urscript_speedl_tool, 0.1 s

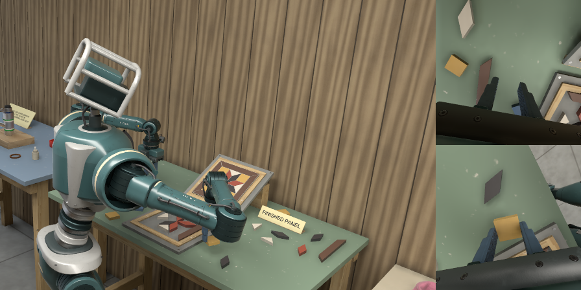R 45 856 1549, 0 100 0, -87 0 -50, 42. L -223 826 1995, 0 100 0, 78 0 -63, 36. Base. Camera 923, 2 32 95, 100 -8 0

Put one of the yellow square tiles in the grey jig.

speedl(in_tool([-0.252, 0.072, 0.002, 0.00, 0.02, -0.56]), a=5) # right
rq_move(164) # right
speedl(in_tool([0.000, 0.000, 0.000, 0.00, 0.00, 0.00]), a=5) # left
rq_move(171) # left
set_base([0.000, 0.000, 0.00])
